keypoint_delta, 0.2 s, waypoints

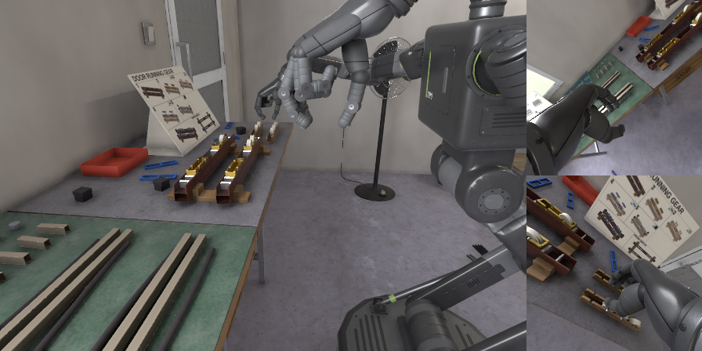R 11 250 1167, -2 100 0, -99 -2 14, 24, tips 15 27 124, 24 67 125, 6 66 126, -10 40 66, -22 40 59. L 75 90 403, 0 100 1, 95 1 -32, 33, tips 15 -23 124, 24 -71 125, 6 -71 125, -10 -40 66, -22 -39 60. Base. Camera 1196, -1 38 92, 100 3 0

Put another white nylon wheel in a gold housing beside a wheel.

R514502556506500497497501500t500500500i500500500m500500500r500500500l500500499 L500500500504500499496500502t500501500i500500500m500499500r500500500l500500500 B500500500
